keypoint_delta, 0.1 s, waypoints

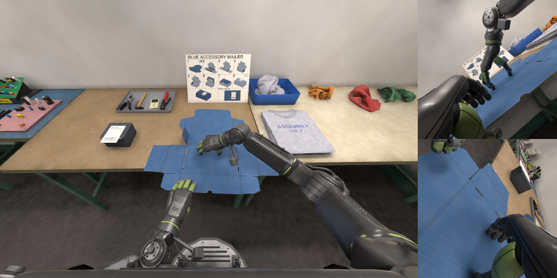R 8 566 418, 0 96 29, -100 -2 6, 70, tips 13 5 124, 20 91 125, 4 89 125, -12 90 122, -27 91 108. L -68 557 221, 16 76 63, -20 65 -73, 50, tips 15 -14 124, 21 -79 125, 4 -80 125, -12 -80 122, -27 -82 109. Base. Head 0 48. Camera 583, 0 74 67, 100 0 0

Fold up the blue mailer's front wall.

R500508501500500496508503496t501500500i501498500m500500500r500500500l500499500 L502514508499498499498505494t501499500i500500500m500500500r500501500l500501500 B500499500 E499500
